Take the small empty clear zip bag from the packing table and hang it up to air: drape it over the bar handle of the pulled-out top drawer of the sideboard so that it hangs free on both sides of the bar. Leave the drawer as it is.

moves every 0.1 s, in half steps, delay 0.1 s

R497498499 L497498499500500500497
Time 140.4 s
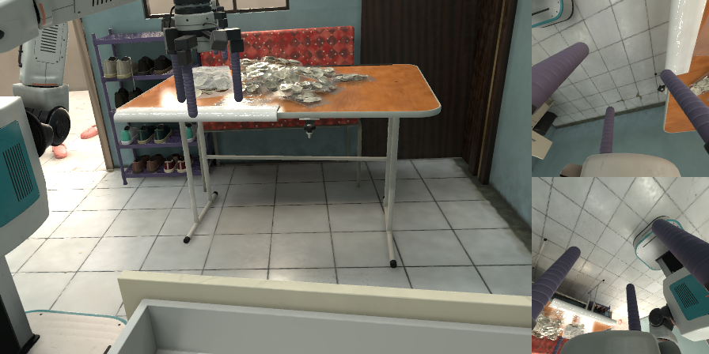C525 R466557456500600500480500402116e389515399 L454559599500600500520500598116e373492543

L499500504500502500500
L501504516502506499489e516506503
L506512536503512497500e530510502
L510518556503518497489e544514506
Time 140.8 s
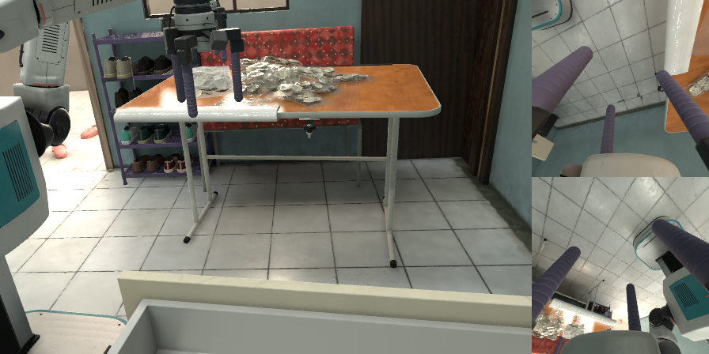C525 R466557456500600500480500402116e389516399 L455560603501600501524499597105e375494544

L512526574505526496500e557520512
L516532590507530496489e563528519
L518534595507532496500e557532538
L518534597509534495489e539532559
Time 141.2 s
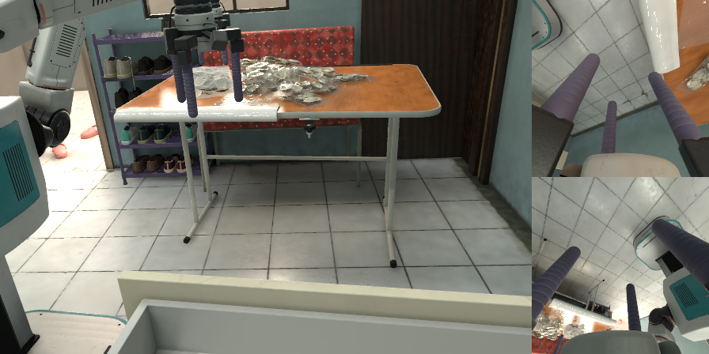C525 R466557456500600500480500402116e389515399 L459568622504600504545495589082e387499550

L517534600509534495500e524534572
L518534597509534495489
L518536597509534495500
L520536597508532493494
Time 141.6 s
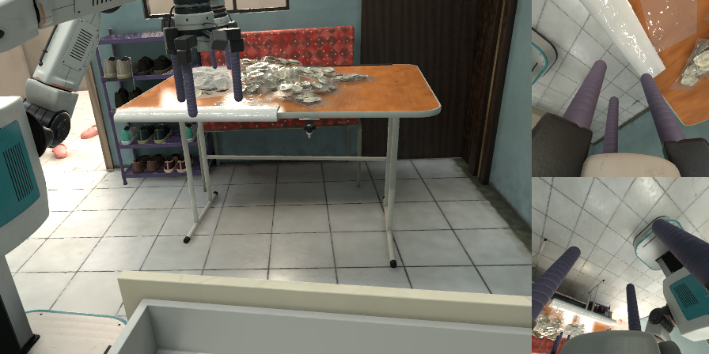C525 R466557456500600500480500402116e389515399 L463575641507599507564490576060e391505562

L520538595508528493500
L518544589507524496500
L516554583505518496500
L516564577503510497500
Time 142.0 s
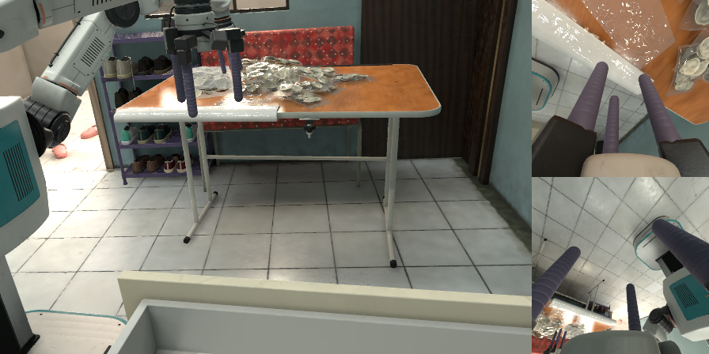C525 R466557456500600500480500402116e389515399 L468585661512599509577485562054e394516580

L513564569503504497500
L511558557503502497497
L508544542501500497497
L503528527
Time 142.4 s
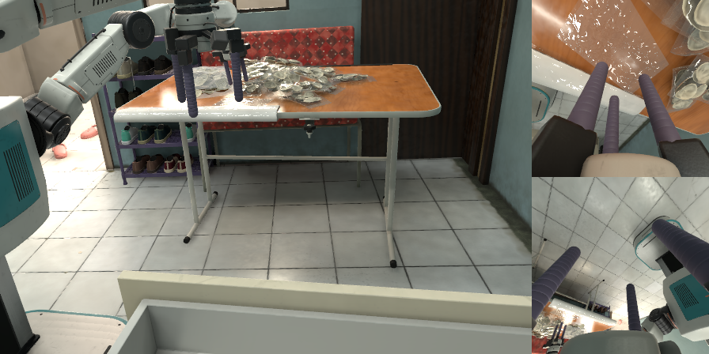C525 R466557456500600500480500402116e389515399 L471599676513599509580484559054e399533593

L500512513
L499502503
L497498499502500499500
hold
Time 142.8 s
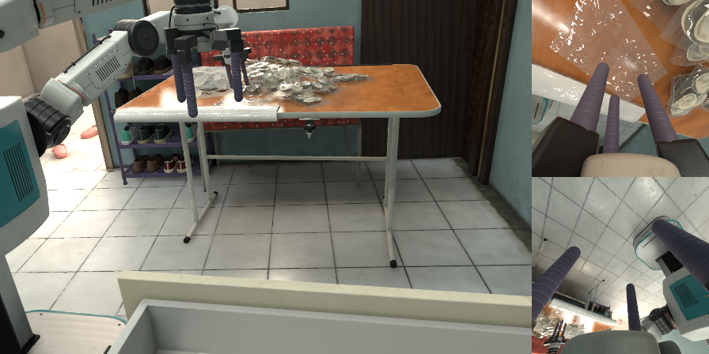C525 R466557456500600500480500402116e388515399 L471602679513599510579484559051e400539596

hold
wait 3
L496494495
L496492493
hold
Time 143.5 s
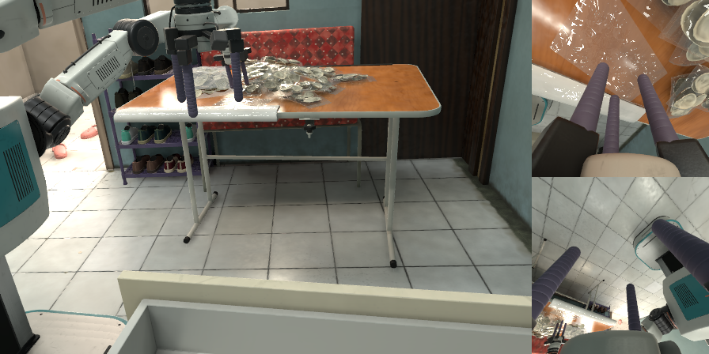C525 R466557456500600500480500402116e389515399 L471601679513599510579483559051e400538595

hold
hold
L498506501
L501514502
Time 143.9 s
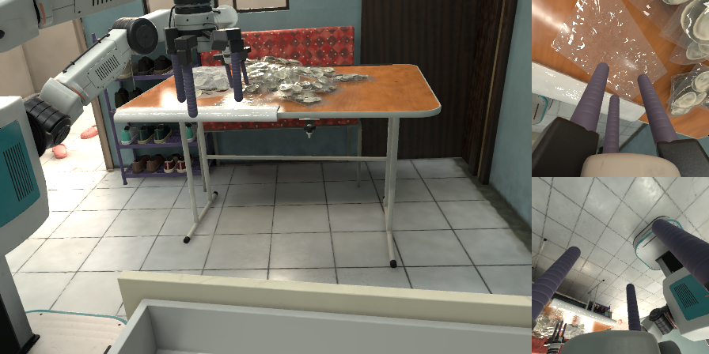C525 R466557456500600500480500402116e389515399 L471601678513599510579483559051e400538595

L506526504
L508536506
L509542508
L509540508
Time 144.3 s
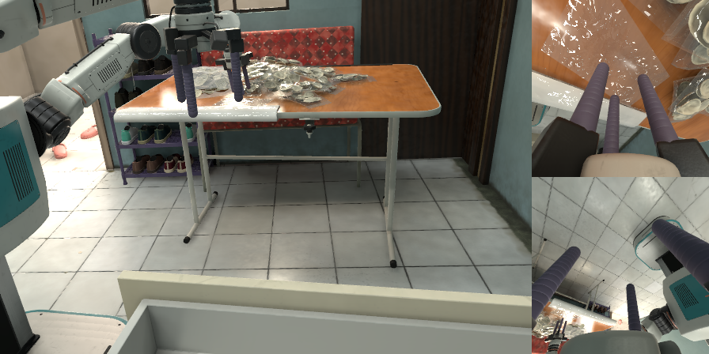C525 R466557456500600500480500402116e389515399 L473608680513599510579484559051e403544597

L504532505
L500524500
L499514498
L499504496
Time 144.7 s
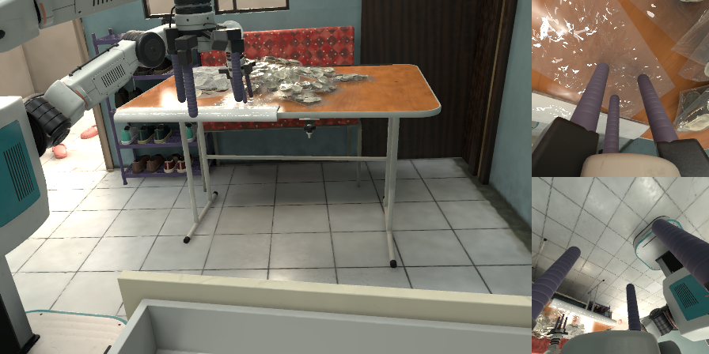C525 R466557456500600500480500402116e389515399 L474615681513599510579484559051e404548598

L497504497500498500500
hold
hold
L491504499498500501500
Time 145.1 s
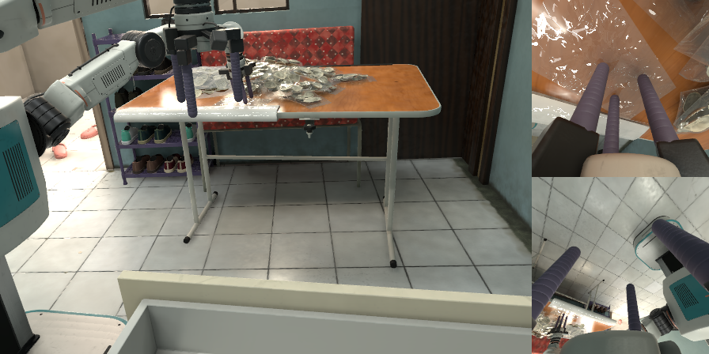C525 R466557455500600500480500402116e389515399 L474615681513599510579484559051e404548598

L483504499497498503500
L475504500498496505500
L468504498496494506500
L463506498494492506500e501506502
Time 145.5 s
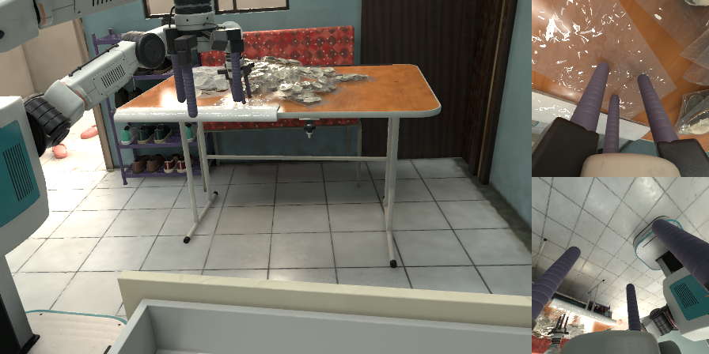C525 R466557455500600500480500402116e389515399 L471615681510599508578487561051e403548599

L464506500494494508500
L466506499494494508500
L468504498494494506500
L472504499495496504500
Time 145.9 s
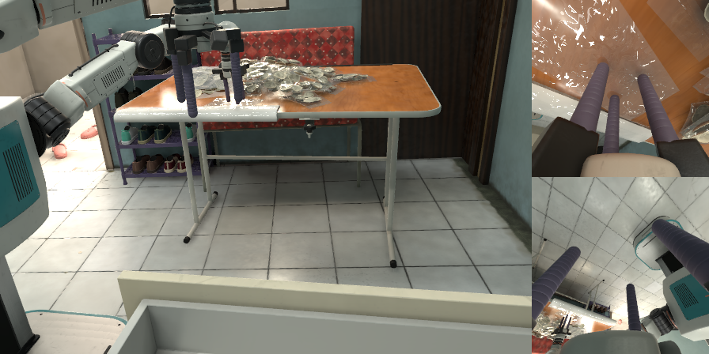C525 R466557455500600500480500402116e389515399 L465616681506600505576493565051e402548600

L480504498497498503500
L487504498499498503500
hold
hold
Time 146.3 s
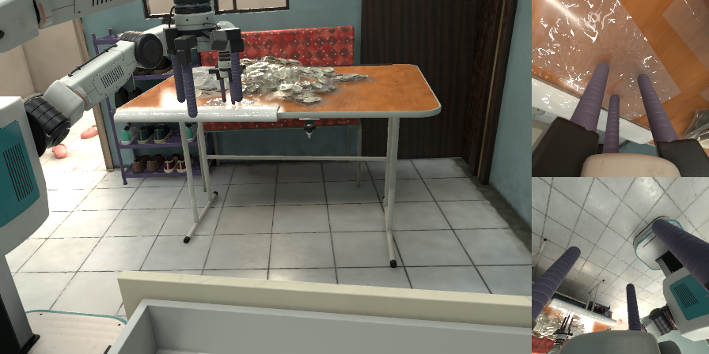C525 R466557456500600500480500402116e389515399 L462616681503600503574496567051e401548600

L495504498500500500493
L495504498500498500485
hold
L497504499500498500500
